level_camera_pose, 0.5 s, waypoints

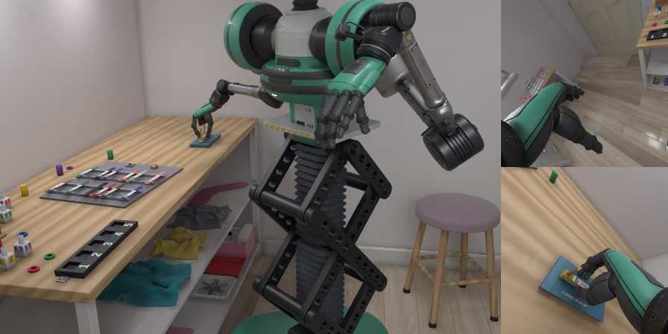R -214 535 2095, -1 99 10, -97 -3 23, 19, tips 16 29 124, 25 63 126, 7 63 126, -10 42 56, -22 41 52. L 158 243 916, 0 100 0, 79 0 62, 96, tips 15 12 123, 21 -106 124, 4 -106 125, -13 -107 122, -28 -104 102. Base. Camera 576, -1 31 95, 100 4 0
R447634774499599510403497523019t500500500i500500500m500500500r500500500l500500500 L539561479500600500579500562096t500500500i500500500m500500500r500500500l500500500 B500500500

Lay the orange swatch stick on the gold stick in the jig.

R446623772499599510403497523018t499501500i499501500m499500499r500498509l501498507
